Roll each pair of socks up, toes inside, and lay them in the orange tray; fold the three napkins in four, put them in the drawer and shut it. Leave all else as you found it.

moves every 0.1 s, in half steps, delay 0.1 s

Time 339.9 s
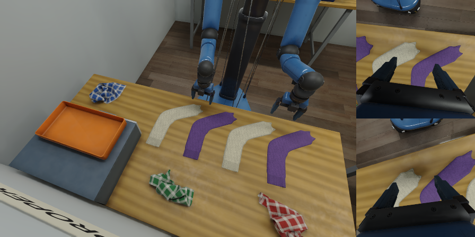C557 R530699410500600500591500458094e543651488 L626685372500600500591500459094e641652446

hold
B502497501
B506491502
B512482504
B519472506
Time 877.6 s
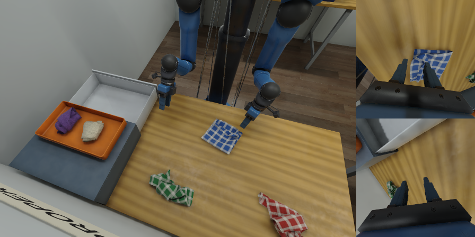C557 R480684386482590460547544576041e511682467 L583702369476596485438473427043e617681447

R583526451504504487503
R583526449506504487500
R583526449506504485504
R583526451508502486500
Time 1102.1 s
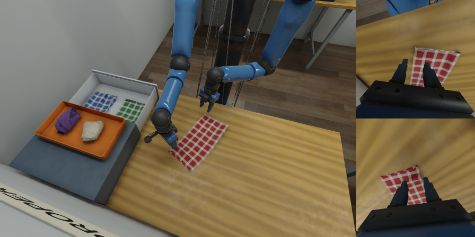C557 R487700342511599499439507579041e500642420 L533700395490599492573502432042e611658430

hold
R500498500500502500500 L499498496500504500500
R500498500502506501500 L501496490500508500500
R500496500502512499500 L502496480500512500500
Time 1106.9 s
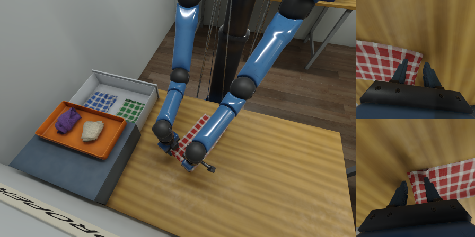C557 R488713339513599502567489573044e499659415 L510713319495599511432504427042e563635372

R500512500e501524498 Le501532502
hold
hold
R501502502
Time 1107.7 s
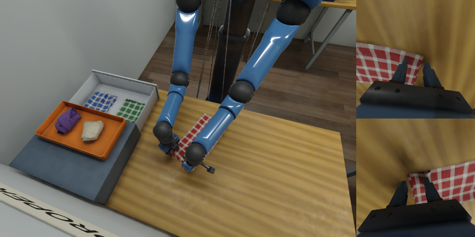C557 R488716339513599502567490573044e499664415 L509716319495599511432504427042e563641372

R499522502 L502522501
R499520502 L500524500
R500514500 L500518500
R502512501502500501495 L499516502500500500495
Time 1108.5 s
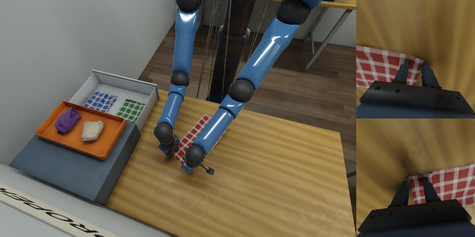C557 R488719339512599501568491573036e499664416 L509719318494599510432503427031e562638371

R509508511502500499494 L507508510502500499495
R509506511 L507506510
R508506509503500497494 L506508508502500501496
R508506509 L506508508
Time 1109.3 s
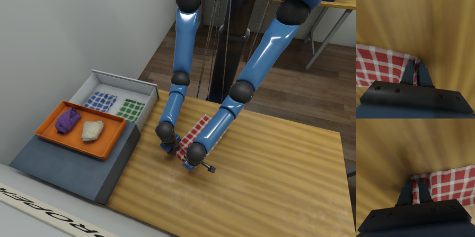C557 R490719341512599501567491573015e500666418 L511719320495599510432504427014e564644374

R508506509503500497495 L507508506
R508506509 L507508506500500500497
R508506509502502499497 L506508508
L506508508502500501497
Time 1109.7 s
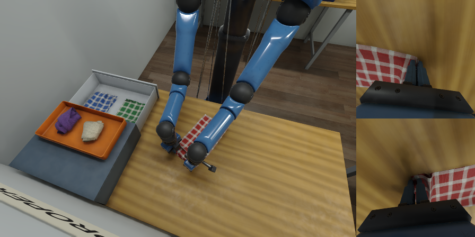C557 R490719342513599502567490573008e500667418 L512719321495599510432504427007e565646375

R505508506501500498497
hold
L503508503
R501508502
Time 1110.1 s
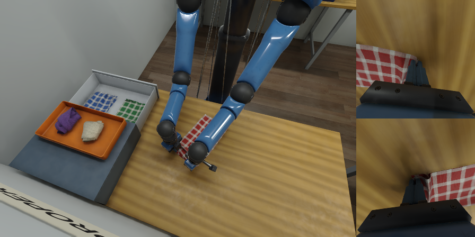C557 R491719342513599501567490573005e501667419 L512719322495599510432504427004e566648376

R501508502502500501497
R501508502502500501504 L503510503
R502510501500500500504
R502510501
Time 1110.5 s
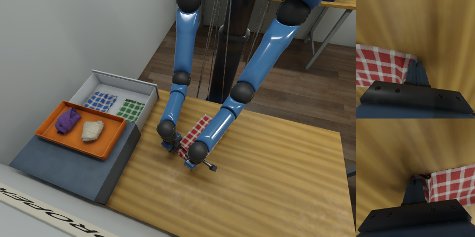C557 R491719343513599502567490573003e501667419 L512719322494599510432503427004e566648376

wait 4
R500510500
R499510498
R495508494
R492508491
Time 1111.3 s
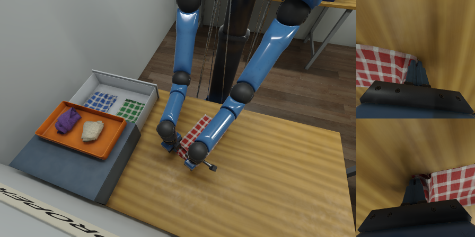C557 R491719342513599502567490573004e501667419 L512719322495599510432504427004e566648376

R491508489
R489508488
R491508489500500500500
R492508491
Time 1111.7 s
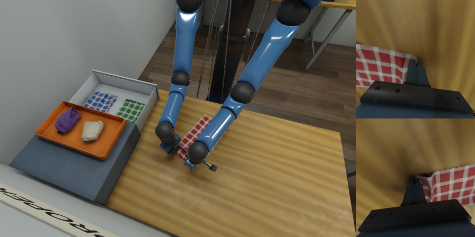C557 R489719340513599502567490573004e500665417 L512719322494599510432503427004e566648376

R491506493
R493506494
hold
hold
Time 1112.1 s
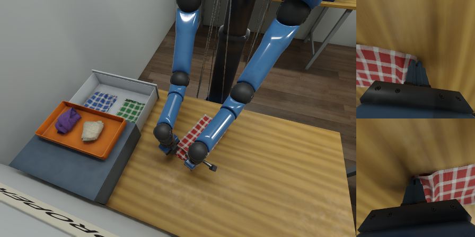C557 R488719339513599502567489573004e499664415 L512719322494599510432504427004e566648376

hold
R500504500
R500500500
R500494500
R500490500
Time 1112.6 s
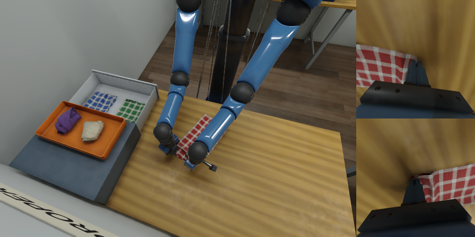C557 R488718339513599502567489573002e499664415 L512719322495599510432504427004e566648376

R500490500500500500504
R500488500
hold
R501498498
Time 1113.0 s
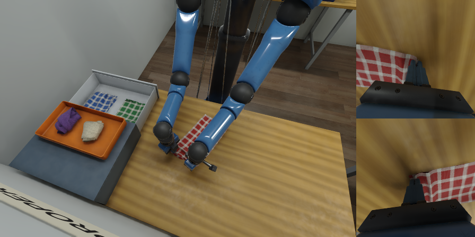C557 R488715339513599502567490573002e499664415 L512719322495599510432504427004e566648376

R501500498
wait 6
R499502498
hold
hold
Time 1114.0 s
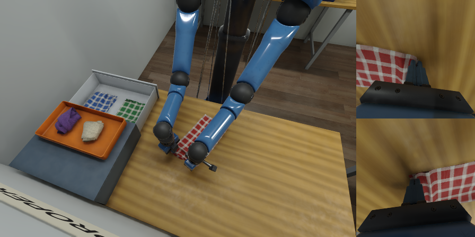C557 R488715339513599502567490573002e499664415 L512719322495599510432504427004e566648376

hold
R501502498499500502500
R499502498499500504500
R497504497498500506500
R497506497498500506500
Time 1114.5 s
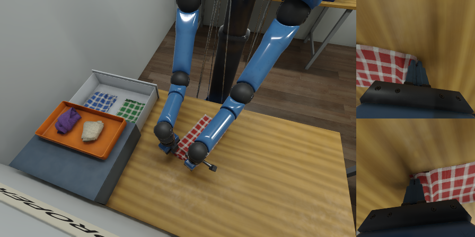C557 R488716339511599501568491573002e499664415 L512719322495599510432504427004e566648376

R497508497498500508500
R497506497498500508510
R498504499498500506507
R501504502499500502514
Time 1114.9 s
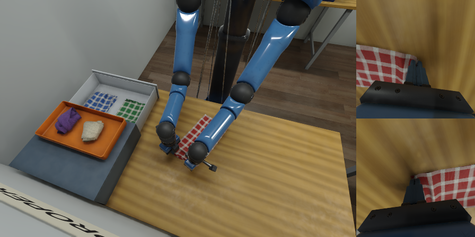C557 R487717338506600500568496573002e500665416 L512719322495599510432504427004e566648376

R505504504
R507502506500500500521
R507502506
R505500506500500500507
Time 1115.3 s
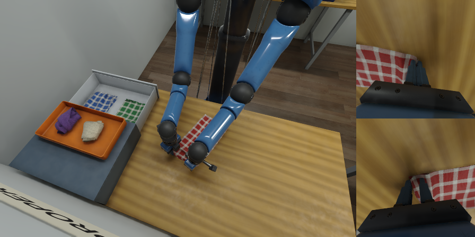C557 R488717340506600499568497573023e501666418 L512719322495599510432504427004e566648376

R505500504
R505500504500500500503
R503502503
R501502502
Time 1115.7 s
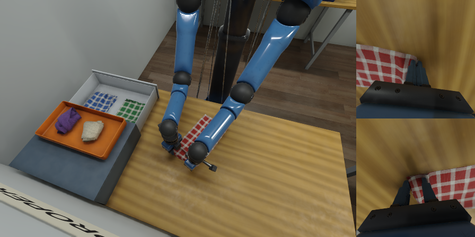C557 R489717341505600499568497573033e502667419 L512719322495599510432504427004e566648376

hold
hold
hold
R500504500
R502510501
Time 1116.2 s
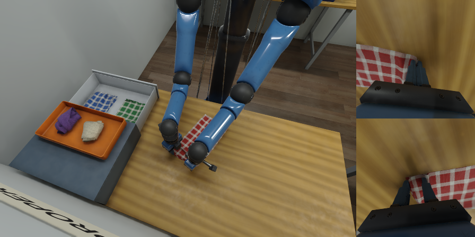C557 R490718341505600499568497573033e502667419 L512719322495599510432504427004e566648376

R502516501
R500516500
R500514500
hold
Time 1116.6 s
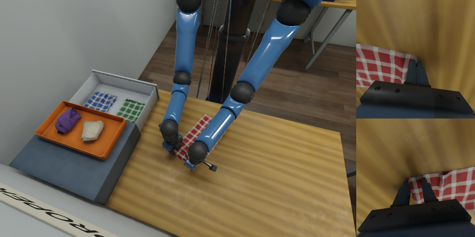C557 R490719341505600499568497573033e502668420 L512719322495599510432504427004e566648376

R500512500
hold
R502510501502500499496
hold
R503510503501500498494
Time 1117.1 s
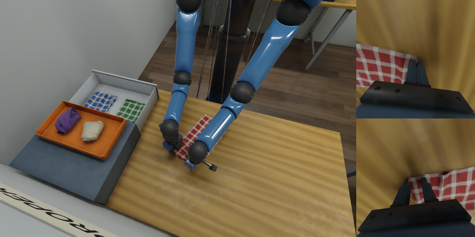C557 R490719341505600499568497573033e502668420 L512719322495599510432504427004e566648376

R505508506501500498496
R505510506502500499494
R503510505
R503510505501500498497
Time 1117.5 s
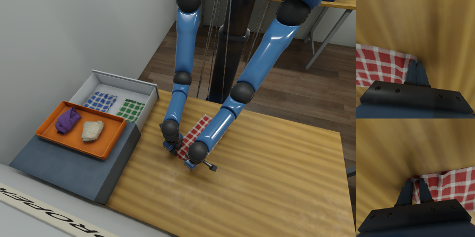C557 R490719342505600499568497573022e502668420 L512719322495599510432504427004e566648376

R505510506
R505510506502500499496
R505510506502500499500
R503510505501500498496
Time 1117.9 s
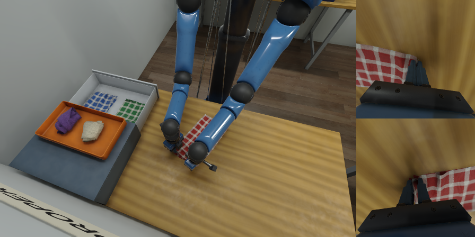C557 R491719343505600499568497573015e503669421 L512719322495599510432504427004e566648376

R503510505
R503510505502500499497
R505510506
R503510505500500500497
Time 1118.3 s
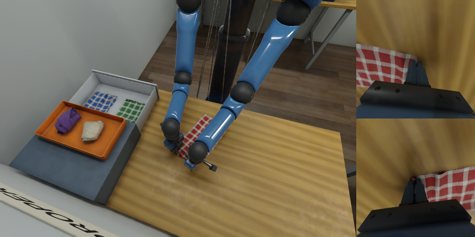C557 R492719343505600499568497573008e503669421 L512719322495599510432504427004e566648376

R505510506
R503510505500500500497
R501510502502500499500
hold
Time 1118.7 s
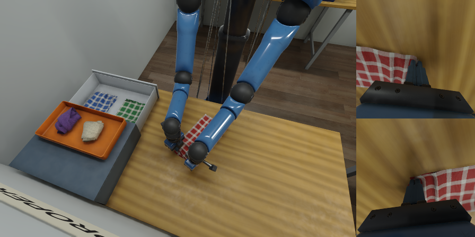C557 R492719344505600499568498573002e503670422 L512719322495599510432504427004e566648376

R501510502501500498504
R501510502500500500500
hold
hold
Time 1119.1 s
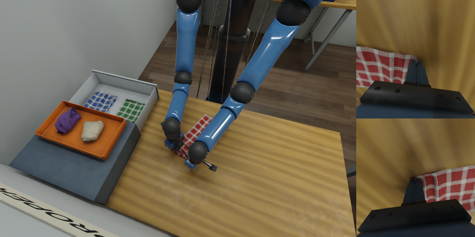C557 R492719344505600499568497573002e503669422 L512719322495599510432504427004e566648376

hold
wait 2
R500500500
hold
R500494500
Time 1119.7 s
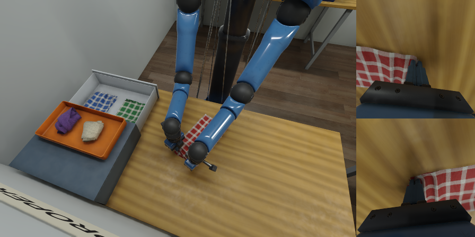C557 R492719344505600499568497573002e503669422 L512719322495599510432504427004e566648376

R499486502
R500480500
R500482500 L502510501
hold
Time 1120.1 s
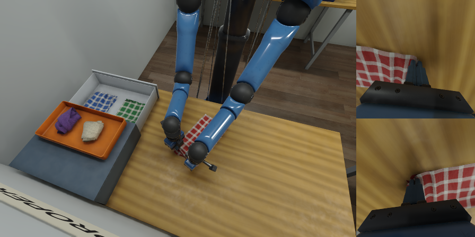C557 R492716344505600499568497573002e503669422 L512719322495599510432504427004e566648376

R498498499
hold
hold
R499500498502500501510
R499500498501500502508
